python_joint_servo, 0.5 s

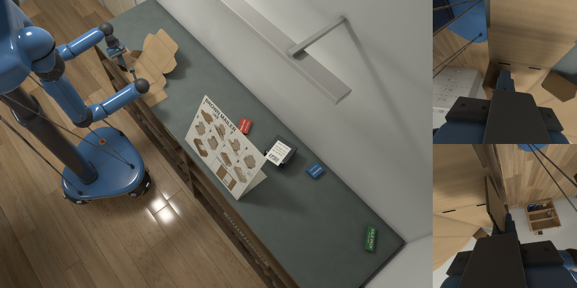R joints 1 -7 100 44 -94 92, 385 -66 36, -2 69 -72, -100 0 2, 7. L joints -6 -1 101 23 -99 97, 422 94 32, -3 -39 -92, 100 -5 -1, 0. Torso joints 788. Base. Camera 79 -1269 1574, 26 37 -89, 79 -61 -2
right.servo_j([0.018, -0.130, 1.754, 0.769, -1.638, 1.605])
right.gripper.move(0.007)
left.servo_j([-0.098, -0.017, 1.763, 0.409, -1.724, 1.690])
left.gripper.move(0.000)
torso.move(0.788)
base.move(0.000, 0.000, 0.000)

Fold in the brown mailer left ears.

right.servo_j([0.018, -0.128, 1.748, 0.769, -1.641, 1.597])
right.gripper.move(0.000)
left.servo_j([-0.130, -0.030, 1.889, 0.434, -1.839, 1.841])
left.gripper.move(0.017)
